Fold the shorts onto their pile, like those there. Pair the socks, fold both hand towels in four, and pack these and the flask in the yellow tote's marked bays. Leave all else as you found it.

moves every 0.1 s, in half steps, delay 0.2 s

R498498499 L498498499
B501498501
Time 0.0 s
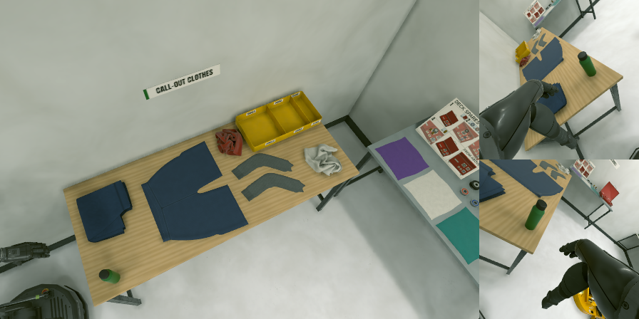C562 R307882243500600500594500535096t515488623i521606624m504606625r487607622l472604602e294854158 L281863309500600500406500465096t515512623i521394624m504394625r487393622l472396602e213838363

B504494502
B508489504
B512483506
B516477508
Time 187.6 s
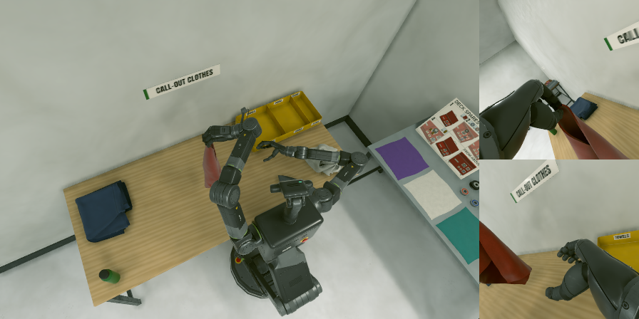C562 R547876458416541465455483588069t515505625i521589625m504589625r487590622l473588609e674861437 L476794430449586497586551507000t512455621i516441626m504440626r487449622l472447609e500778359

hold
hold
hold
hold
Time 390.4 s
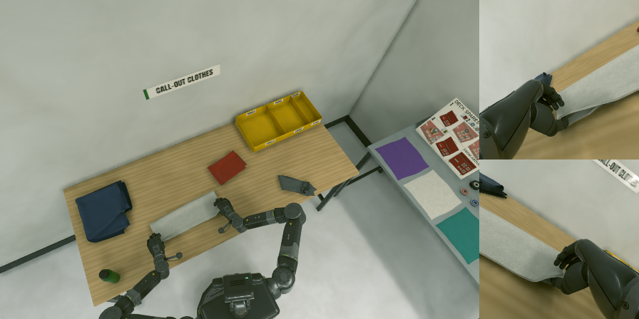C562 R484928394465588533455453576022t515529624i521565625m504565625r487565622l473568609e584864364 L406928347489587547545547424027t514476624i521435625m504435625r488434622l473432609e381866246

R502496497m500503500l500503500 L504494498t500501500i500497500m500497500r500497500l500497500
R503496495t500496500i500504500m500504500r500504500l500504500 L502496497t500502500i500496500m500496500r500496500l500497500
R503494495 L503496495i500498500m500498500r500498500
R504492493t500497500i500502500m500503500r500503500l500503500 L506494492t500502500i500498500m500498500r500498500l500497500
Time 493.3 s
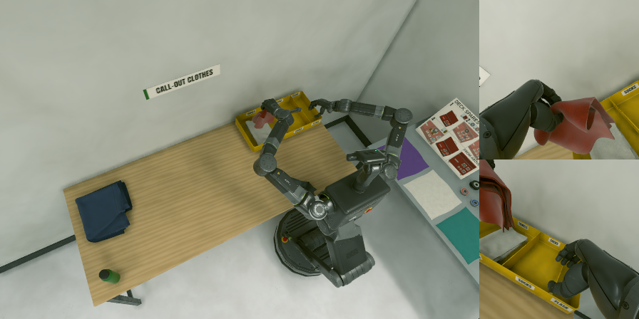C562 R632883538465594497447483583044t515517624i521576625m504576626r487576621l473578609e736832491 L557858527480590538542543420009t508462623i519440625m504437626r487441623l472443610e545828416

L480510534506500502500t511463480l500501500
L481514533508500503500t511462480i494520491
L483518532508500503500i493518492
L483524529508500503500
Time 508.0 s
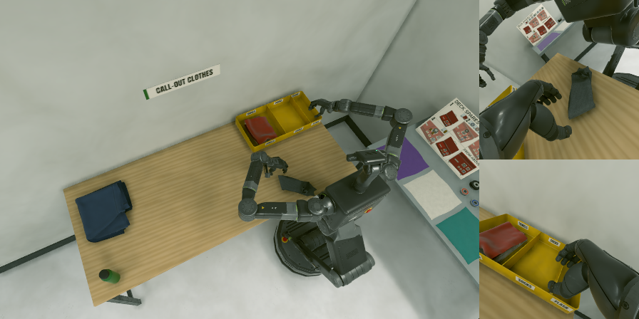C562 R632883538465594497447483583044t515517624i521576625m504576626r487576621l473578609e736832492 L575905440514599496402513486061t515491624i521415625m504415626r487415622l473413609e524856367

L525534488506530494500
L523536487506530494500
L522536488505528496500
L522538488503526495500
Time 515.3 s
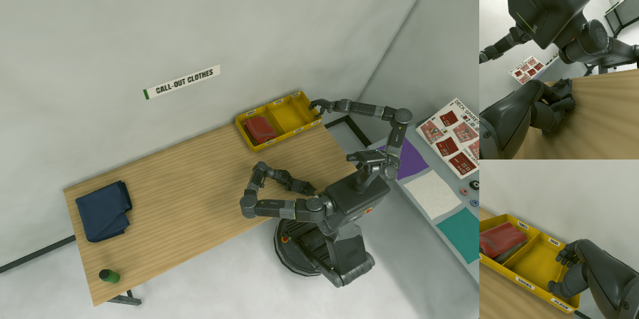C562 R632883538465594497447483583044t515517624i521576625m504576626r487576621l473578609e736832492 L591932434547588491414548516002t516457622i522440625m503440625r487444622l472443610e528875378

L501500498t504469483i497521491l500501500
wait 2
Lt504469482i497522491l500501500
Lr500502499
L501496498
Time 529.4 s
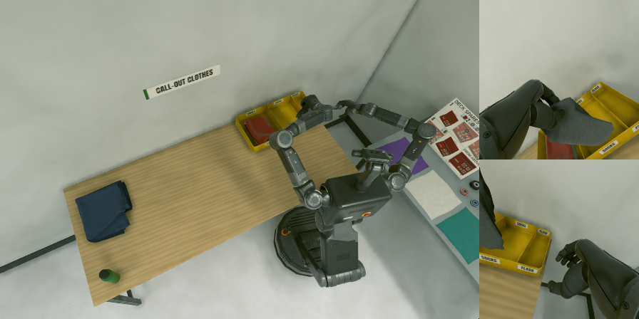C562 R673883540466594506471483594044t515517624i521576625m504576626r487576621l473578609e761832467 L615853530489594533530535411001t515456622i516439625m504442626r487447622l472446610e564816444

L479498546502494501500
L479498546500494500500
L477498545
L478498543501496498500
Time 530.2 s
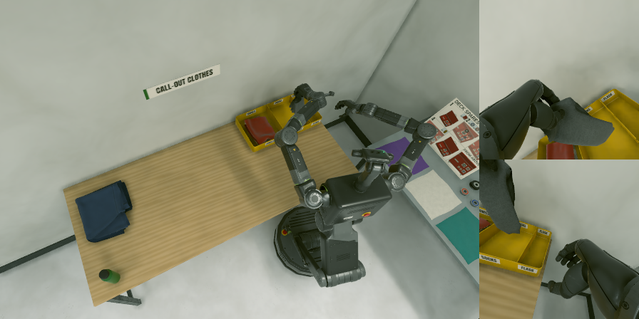C562 R674883540466594506471483594044t515517624i521576625m504576626r487576621l473578609e761832467 L605854553486593533536535414001t515456622i516439625m504442626r487447622l472446610e572821451

L476514544499496497500
L478518536
L484522528500498500500
L487528520
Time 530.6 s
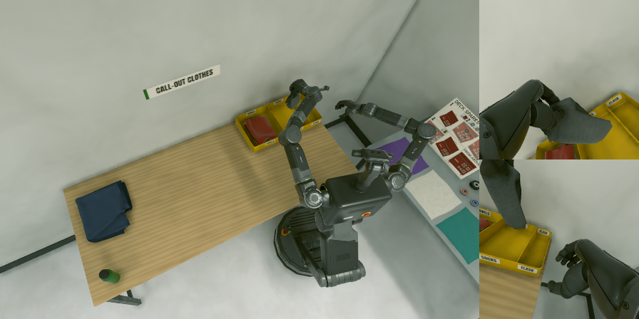C562 R674883540466594506471483594044t515517624i521576625m504576626r487576621l473578609e761832467 L601857561487594531538534414001t515456622i516439625m504442626r487447622l472446610e578826455

L490534515
L491542511
L493542507
L495536504
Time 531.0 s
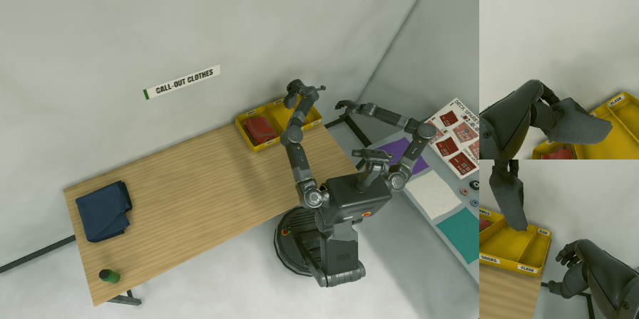C562 R674883540466594506471483594044t515517624i521576625m504576626r487576621l473578609e761832467 L599866565486594531538534414001t515456622i516439625m504442626r487447622l472446610e580831457

L498526499
L498514496
L498504496
hold
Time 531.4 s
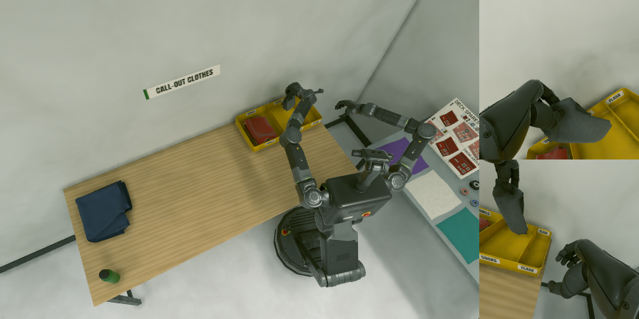C562 R674883540466594506471483594044t515517624i521576625m504576626r487576621l473578609e761832467 L599871566486594531538534414001t515456622i516439625m504442626r487447622l472446610e579835458

hold
hold
hold
hold
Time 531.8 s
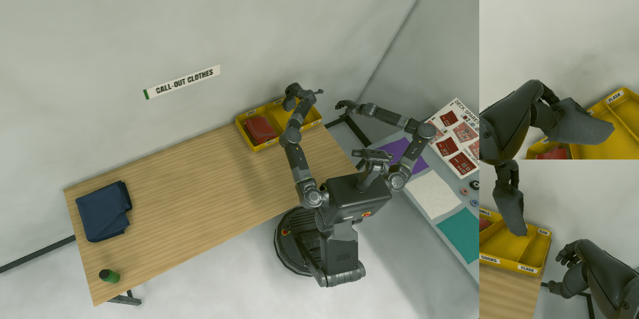C562 R674883540466594506471483594044t515517624i521576625m504576626r487576621l473578609e761832467 L599871566486594531538534414001t515456622i516439625m504442626r487447622l472446610e579835458

hold
hold
hold
hold
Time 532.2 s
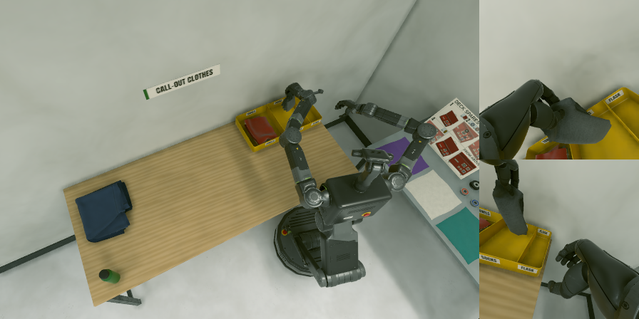C562 R674883540466594506471483594044t515517624i521576625m504576626r487576621l473578609e761832467 L599871566486594531538534414001t515456622i516439625m504442626r487447622l472446610e579835458

hold
hold
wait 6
L494500501
L491506506
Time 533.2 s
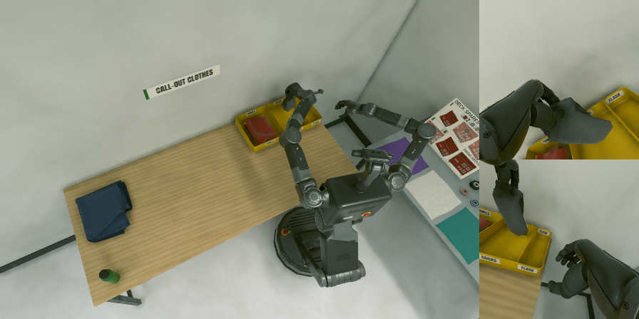C562 R674883540466594506471483594044t515517624i521576625m504576626r487576621l473578609e761832467 L599871566486594531538534414001t515456622i516439625m504442626r487447622l472446610e579835458

L491512511e516506506
L488514514
L486514517
L483518518
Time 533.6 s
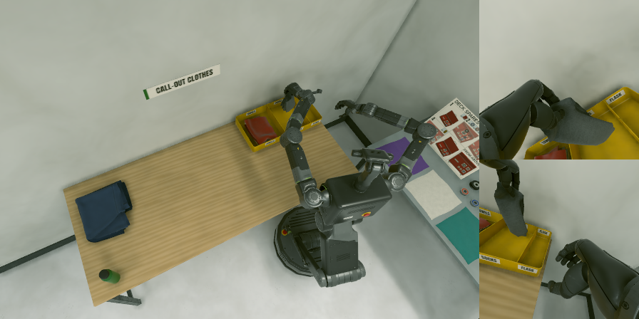C562 R674883540466594506471483594044t515517624i521576625m504576626r487576621l473578609e761832467 L597873569486594531538534414001t515456622i516439625m504442626r487447622l472446610e582836459

L482518524
L481518526
L486518522
L488520514
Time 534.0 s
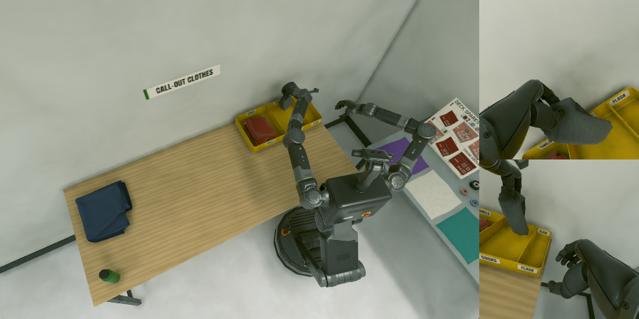C562 R673883540466594506471483594044t515517624i521576625m504576626r487576621l473578609e761832467 L593878575486594531538534414001t515456622i516439625m504442626r487447622l472446610e588841461

L493520503
L497524493502498501500
L502526487
L505532482500498500500
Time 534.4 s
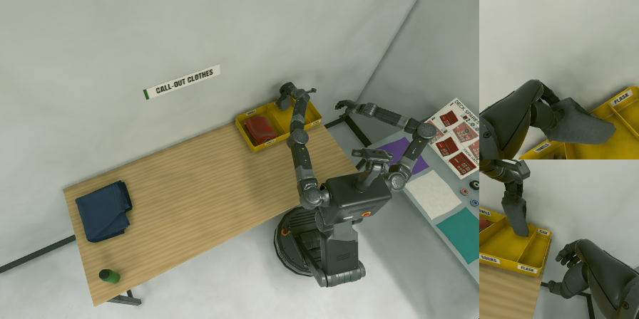C562 R674883540466594506471483594044t515517624i521576625m504576626r487576621l473578609e761832467 L593884576485594531539535415001t515456622i516439625m504442626r487447622l472446610e591845462

L509532479
L508530477500498500500e476516496
L508526477499498497500e478516497
L507526478e484512499
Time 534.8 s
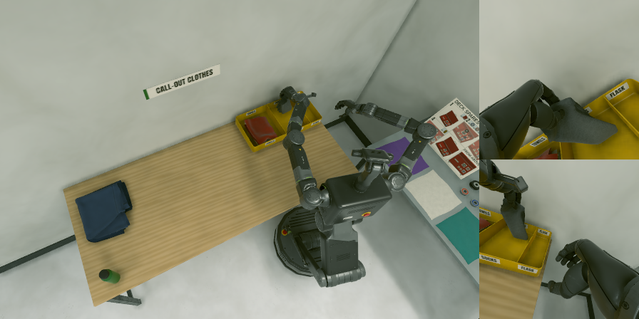C562 R674883540466594506471483594044t515517624i521576625m504576626r487576621l473578609e761832467 L595891572485594531540534415001t515456622i516439625m504442626r487447622l472446610e585847461

L509526479497498498500
L507524478496498499500
L508524477496500499500
L508524477497500498500
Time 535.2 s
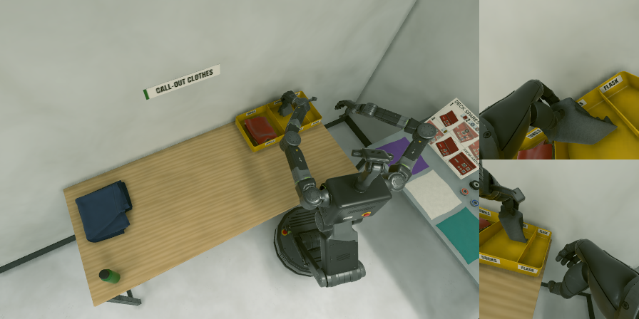C562 R673883540466594506471483594044t515517624i521576625m504576626r487576621l473578609e761832467 L596896569486595529541532415001t515456622i516439625m504442626r487447622l472446610e582849460

L507524476497498498500
L509522475497498498500
L509522475495498497500
L509522475
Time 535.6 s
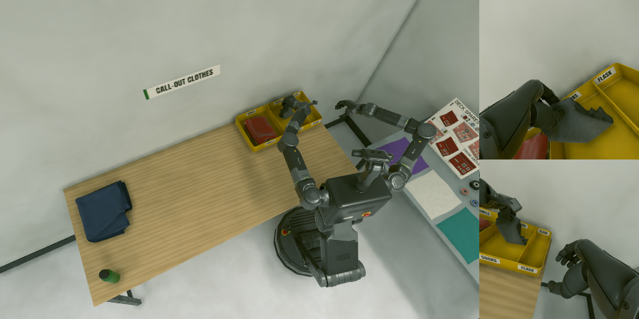C562 R673883540466594506471483594044t515517624i521576625m504576626r487576621l473578609e761832467 L599902563487596526542529414001t515456622i516439625m504442626r487447622l472446610e578850460

L508522477494500498500
L508522477492500497500
L508522477493498496500e498502499
L509522475493498496500
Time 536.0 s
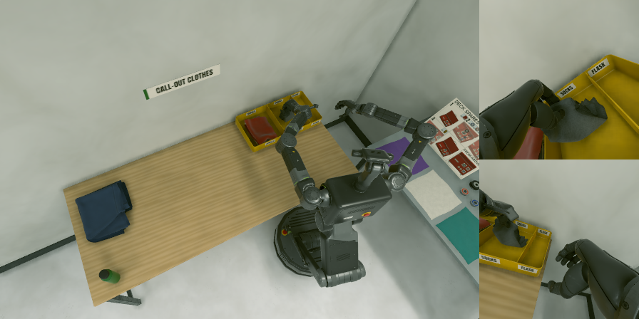C562 R674883540466594506471483594044t515517624i521576625m504576626r487576621l473578609e761832467 L601907559488597523543526413001t515456622i516439625m504442626r487447622l472446610e577852459

L509520475491498496500
L509520475491500496500
L509520475492500494500
L509520475492498494500
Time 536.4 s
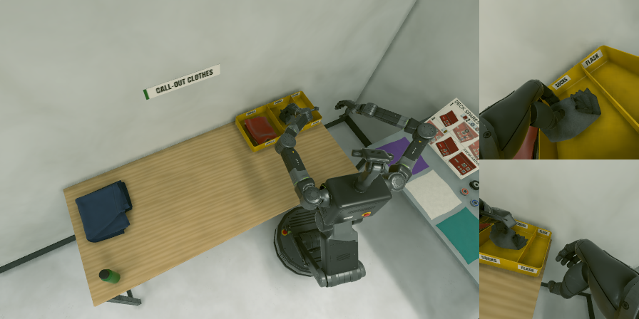C562 R674883540466594506471483594044t515517624i521576625m504576626r487576621l473578609e761832467 L603912555491598517544519412001t515456622i516439625m504442626r487447622l472446610e576853459

L509520475491498496500
L511520476491500496500
L509520475489500495500
L509520475490500493500
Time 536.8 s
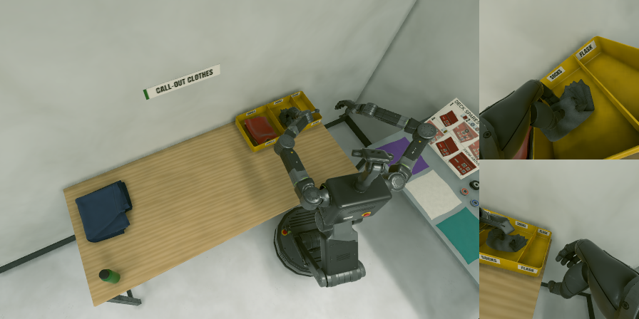C562 R674883540466594506471483594044t515517624i521576625m504576626r487576621l473578609e761832467 L606917549495599510545511412001t515456622i516439625m504442626r487447622l472446610e575854458

L508518477490500493500
L509514479489500495500
L507510483491500496500
L504508486493500496500
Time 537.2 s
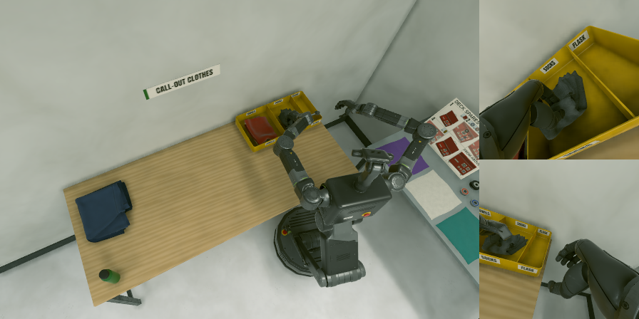C562 R673883540466594506471483594044t515517624i521576625m504576626r487576621l473578609e761832467 L608921545498600503546503411001t515456622i516439625m504442625r487447622l472446610e574856458

L501504491
hold
hold
hold
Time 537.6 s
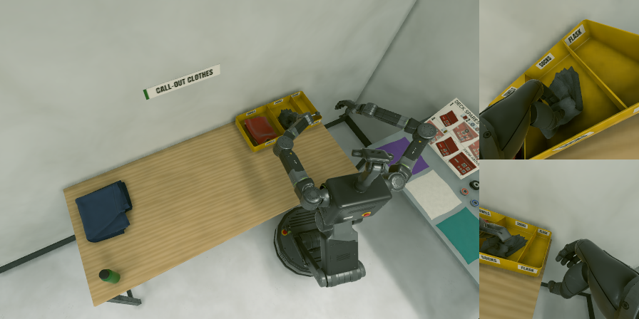C562 R674883540466594506471483594044t515517624i521576625m504576626r487576621l473578609e761832467 L609922543500600500546500411001t515456622i516439625m504442625r487447622l472446610e574857458

L498498499503500502500
L497500501507500504500
L496504502511500505500e502498501
L495506504514498507500
L494502506516498508500
L496504507516500508500
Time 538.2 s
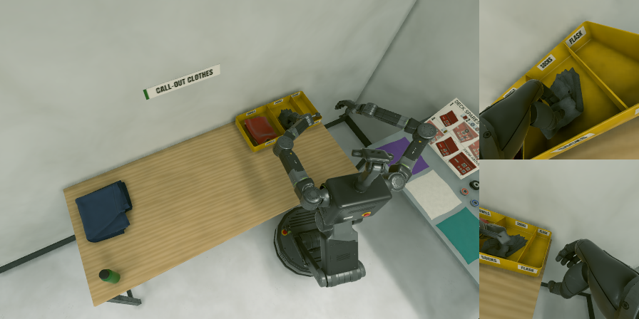C562 R674883540466594506471483594044t515517624i521576625m504576626r487576621l473578609e761832467 L608923544497600506546507411001t515456622i516439625m504442625r487447622l472446610e574857458

L493504507516500508500
L493502507516500508500
L493500507513500506500
L494500506509500504500
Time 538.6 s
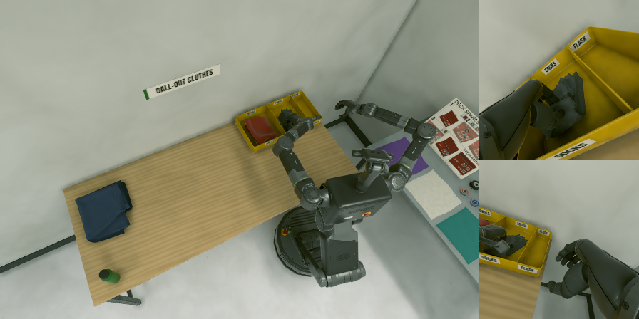C562 R674883540466594506471483594044t515517624i521576625m504576626r487576621l473578609e761832467 L607924547490598517545520413001t515456622i516439625m504442626r487447622l472446610e574858458

hold
hold
hold
hold
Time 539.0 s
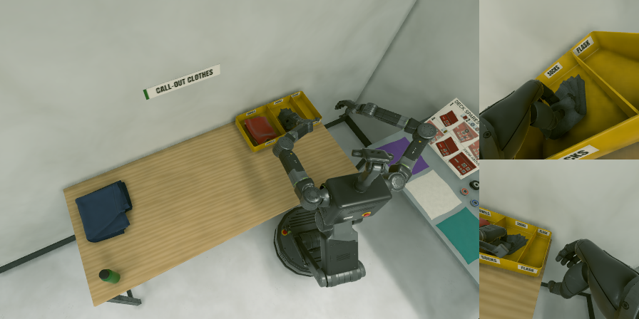C562 R674883540466594506471483594044t515517624i521576625m504576626r487576621l473578609e761832467 L606924548488597523544526414001t515456622i516439625m504442626r487447622l472446610e574859458

L498498496498500499500t505471484i504523491m501512495
L499498494495500497500t503485493i503516494m500507497r500498500l500497500
L502498494493500496500t499502501i500505499m500502499r500495500l500495500
L502496494495500497500t497508502i496501500m500499500r501494500l500494500
L502496494495500497500t498512502i499499500m500496500r501493500l500494500
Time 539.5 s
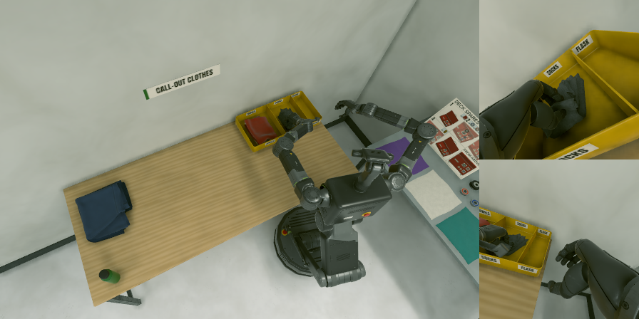C562 R673883540466594506471483594044t515517624i521576625m504576626r487576621l473578609e761832467 L606925547490597520545522413002t516458623i522440626m504442626r487445622l472443610e574859458

L499498494495500497500t499508501i499500499m500498499r500497500l500497500
L499498494492500497500t499508500i499496499m500496499r500495500l500495500
L499498494494500498500t500501500i500498500m500499500r500498500l500498500
L502496494495500497500t501503500i500495501m500495501r500495500l500495500
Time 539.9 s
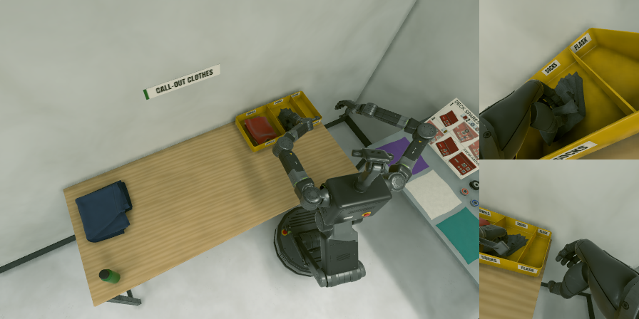C562 R673883540466594506471483594044t515517624i521576625m504576626r487576621l473578609e761832467 L607925546492599515545517412017t514471625i520439625m504438625r488437622l472436610e574858458

L502496494495500497500t501501500m500497500r500497500
L500494493495500497500t500504500i500495500m500495500r500495500l500494500
L500496493495500497500t500501500i500499500m500499500r500499500l500499500
L501494491493500496500t500503500i500496500m500497500r500497500l500497500
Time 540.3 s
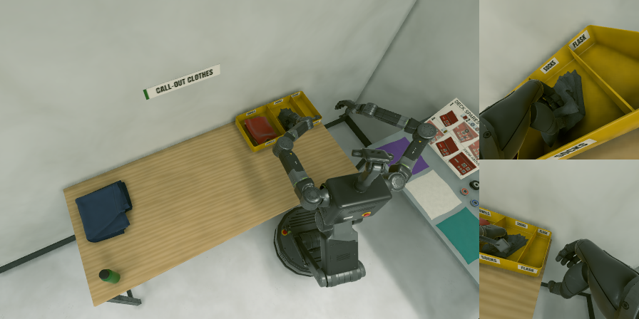C562 R674883540466594506471483594044t515517624i521576625m504576626r487576621l473578609e761832467 L607924545494599512546513412023t515472625i521434626m504434625r488433622l472431610e573858458

L503494492492500494500e503490502
L502494494493500496500
Lm500499500
Lt500501500
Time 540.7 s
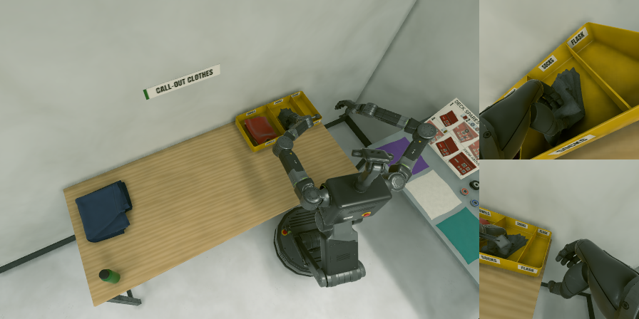C562 R674883540466594506471483594044t515517624i521576625m504576626r487576621l473578609e761832467 L608924544497600507546507411029t515475625i521431626m504431625r488431622l472429610e573856458

hold
hold
hold
hold
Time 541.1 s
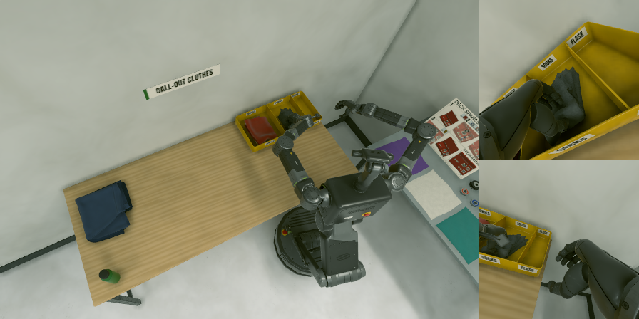C562 R674883540466594506471483594044t515517624i521576625m504576626r487576621l473578609e761832467 L608924544497600506546507411030t515476625i521430626m504431625r488430622l472429610e573856458

L501492496
L500486493498500499500
L501480491
L503474492496500499500
L503470492
L503466492497500498500
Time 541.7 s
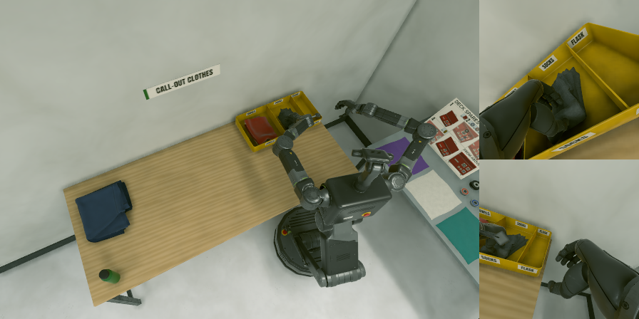C562 R673883540466594506471483594044t515517624i521576625m504576626r487576621l473578609e761832467 L609921543498600505546506411030t515476625i521430626m504431625r488430622l472429610e573855457

L501466491
L500466493
L499464494
L499466494
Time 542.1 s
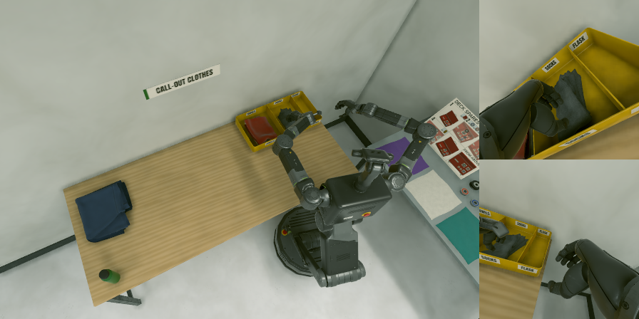C562 R674883540466594506471483594044t515517624i521576625m504576626r487576621l473578609e761832467 L609914542498600503546503411030t515476625i521430626m504431625r488430622l472429610e571851457

L499466494502500501500
L500466493e498480499
L498464492503500502500e497478498
L497466491503500502500e495480497
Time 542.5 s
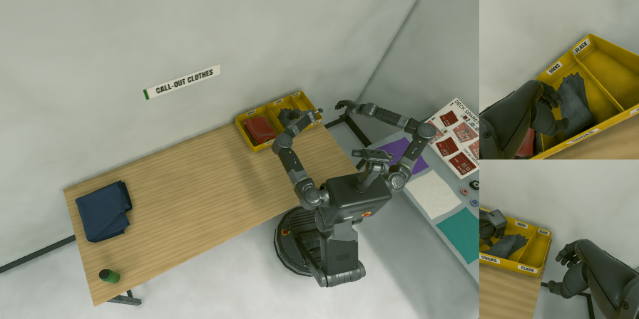C562 R674883540466594506471483594044t515517624i521576625m504576626r487576621l473578609e761832467 L610907541498600504546504411030t515476625i521430626m504431625r488430622l472429610e570847456

L498466489504500501500e492480494
L498466489504500501500
L497466491
L497468491502500501500
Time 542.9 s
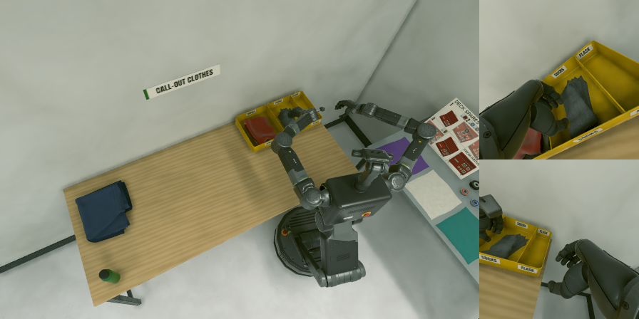C562 R674883540466594506471483594044t515517624i521576625m504576626r487576621l473578609e761832467 L609901539497600507546507411030t515476625i521430626m504431625r488430622l472429610e568843455

L497468491503500502500
L497470491
L498478492502500501500
L497484493
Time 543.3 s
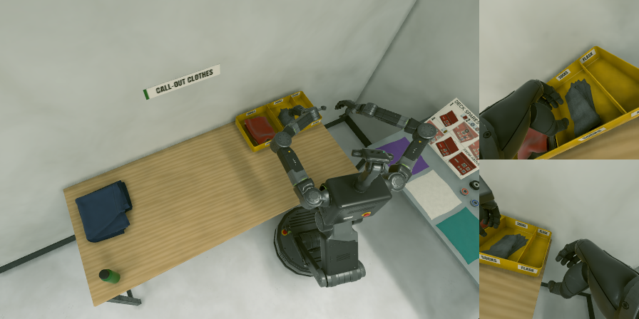C562 R674883540466594506471483594044t515517624i521576625m504576626r487576621l473578609e761832467 L609894538495600509546510412030t515476625i521430626m504431625r488430622l472429610e567840454

L498490496
L498494496
hold
hold
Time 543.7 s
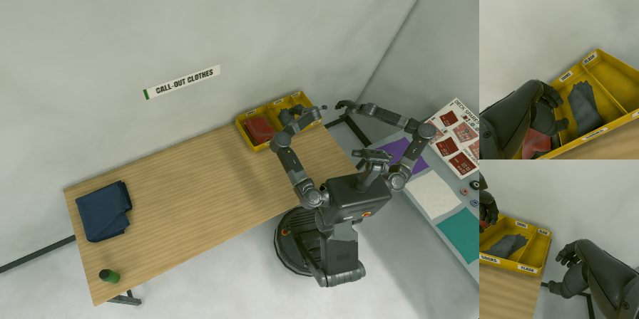C562 R674883540466594506471483594044t515517624i521576625m504576626r487576621l473578609e761832467 L609891537495599509546510412030t515476625i521430626m504431625r488430622l472429610e567839454

L498496496500502500500t500502500i500499500m500498500r500498500l501498500
L496492495500504500500i500498500
L497488493498506499500t500504500i500496500m500496500r500496500l500495500
L497488493498506499500t500502500i500498500m500499500r500498500l500498500
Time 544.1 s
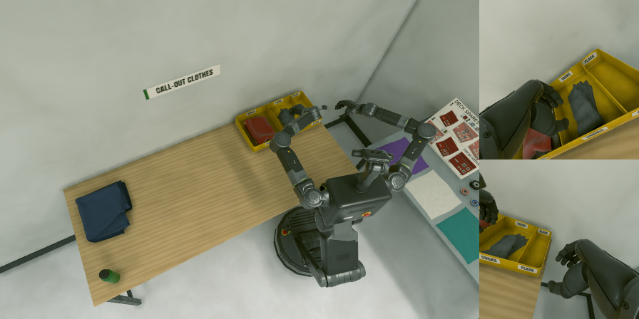C562 R674883540466594506471483594044t515517624i521576625m504576626r487576621l473578609e761832467 L608891537495599509545510411033t515477625i521429626m504429625r488429622l473427610e566839453

L497486491498506499500t500506500i500494500m500494500r500494500l500494500
L495484489497508498500t500502500i500499500m500498500r500499500l500499500
L495484489497508498500t500506500i500494500m500494500r500494500l500494499
L495484489497508498500t500501500i500499500m500499500r500499500l500499499
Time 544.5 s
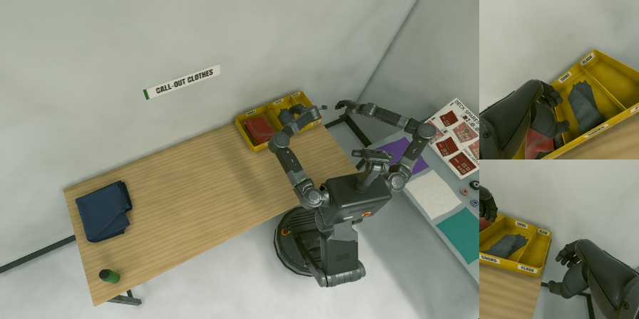C562 R674883540466594506471483594044t515517624i521576625m504576626r487576621l473578609e761832467 L608888536497600507540508409042t515482625i521424626m504424625r488424622l473422610e564838452

L497484491497508501500t500506500i500494500m500494500r500494500l500494500
L495484489497508501500t501502500i500499500m500499500r500499500l500499500
L495484489497508498500t501506500i500494500m500494500r500494500l500494500
L495482489497508498500t500502500i500499500m500499500r500498500l500499500
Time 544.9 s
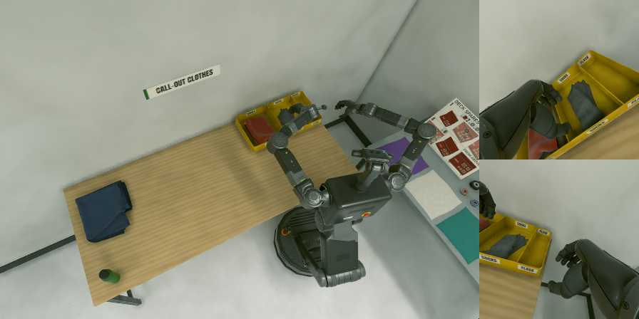C562 R674883540466594506471483594044t515517624i521576625m504576626r487576621l473578609e761832467 L607885534497600505534506406051t515486625i521420626m504420625r488420622l472418609e562836450

L497484491497508498500t500507500i500494500m500494500r500493500l500494500
L495484489497508498500t500502500i500498500m500498500r500498500l500498500
L495484489497508498500t500507500i500493500m500493500r500493500l500495499
L497484491498508499500t500503500i500497500m500497500r500497500l500498499e493490493
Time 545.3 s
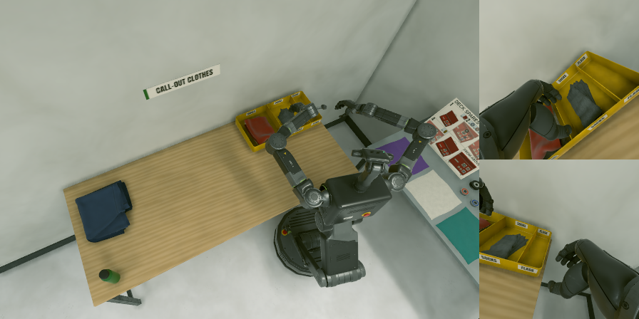C562 R674883540466594506471483594044t515517624i521576625m504576626r487576621l473578609e761832467 L607882532499600502528503404061t515491625i521415626m504415625r487414622l472412609e559836449

L497486491498508499500t500508500i500492499m500492500r500492500l500494498e496488495
L497486491497508501500t500504500i500496499m500496500r500497500l500496499
L497488491498506499500t500508500i500492500m500492500r500492500l500493497
L497492493498504499500t500509500i500492500m500492500r500492500l500494497
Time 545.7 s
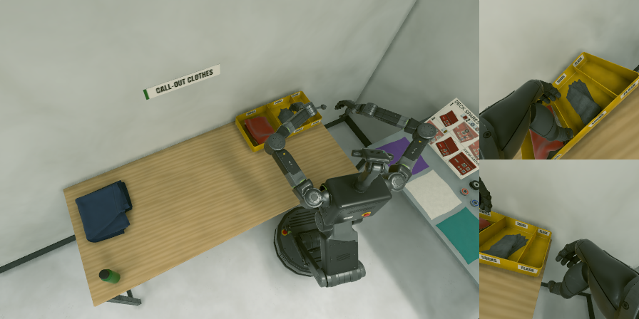C562 R673882540466594506471483594044t515517624i521576625m504576626r487576621l473578609e761832467 L606880530499600501523501403075t515498625i521408625m504408625r487407622l472406607e558833447

hold
hold
hold
hold
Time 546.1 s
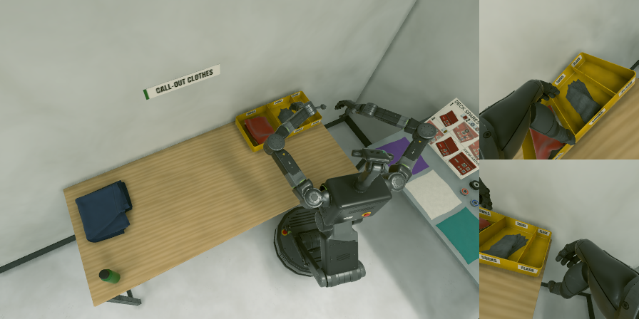C562 R673883540466594506471483594044t515517624i521576625m504576626r487576621l473578609e761832467 L606879530500600500522500402092t515507625i521400625m504400625r487400622l473403606e557833447

B500503501
B499507503
L495498497 B498513506
B498518509
B497524512
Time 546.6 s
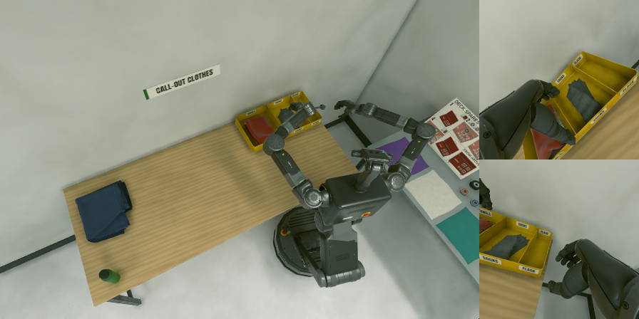C562 R670883539465594506470483594044t515517624i521576625m504576626r487576621l473578609e757832467 L603879529500600500523500403092t515507625i521400625m504400625r487400622l472402606e554833445

B496528514
B496533516
B495538519
B494542521
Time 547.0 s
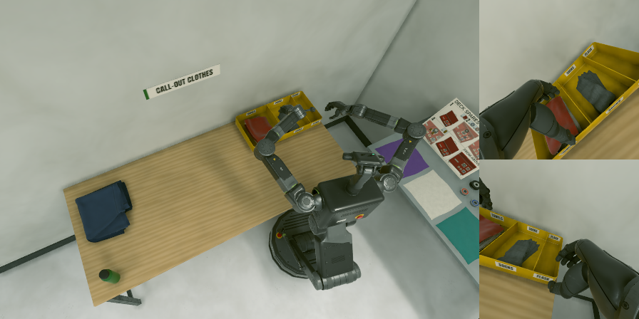C562 R649883534465594504465483592044t515517624i521576625m504576626r487576621l473578609e742832467 L582879521500600500527500404092t515507625i521400625m504400625r487400622l472402606e540833436

B494546523
B493551525
B493554527
B492558528
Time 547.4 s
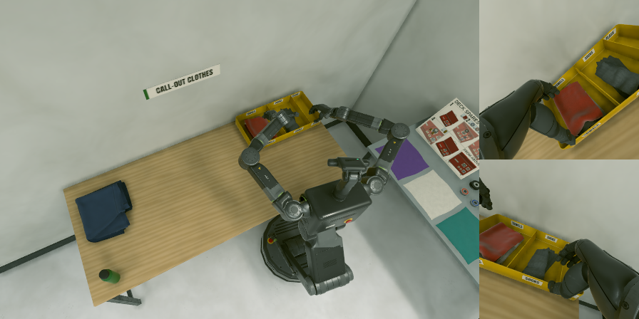C562 R623883527465594502459483590044t515517624i521576625m504576626r487576621l473578609e718832466 L557879509500600500533500406092t515507625i521400625m504400625r487400622l472402606e518833421

B491561530
B491563531
B491566533
B490568534
